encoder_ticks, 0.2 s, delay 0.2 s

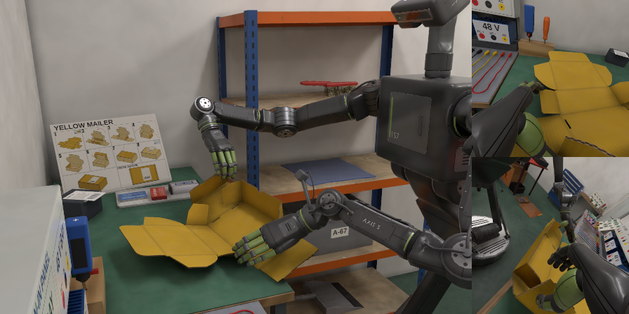R joints 66 37 -39 54 95 -109 -90, 531 -292 159, 0 6 -100, -28 96 6, 59, tips 15 10 124, 21 84 126, 4 84 125, -12 84 122, -27 84 111. L joints 33 27 -57 107 11 -57 100, 507 -7 51, 19 -68 -71, -96 -29 2, 96, tips 15 37 106, 21 -129 107, 4 -130 108, -13 -131 105, -30 -124 85. Torso joints 456. Base. Camera 820 932 556, -25 -93 -27, -96 26 -3
2803,2468,1604,2664,3124,806,1024,59,15,10,124,21,84,126,4,84,125,-12,84,122,-27,84,111,2429,2359,1395,3271,2168,1403,3188,96,15,37,106,21,-129,107,4,-130,108,-13,-131,105,-30,-124,85,456,0,0,2048

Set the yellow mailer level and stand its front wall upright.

2801,2493,1570,2795,3173,899,1142,53,16,18,124,21,80,126,4,82,125,-12,81,122,-27,84,110,2429,2359,1395,3271,2167,1403,3188,96,16,36,105,21,-129,107,4,-131,108,-13,-131,105,-31,-125,83,456,0,0,2048
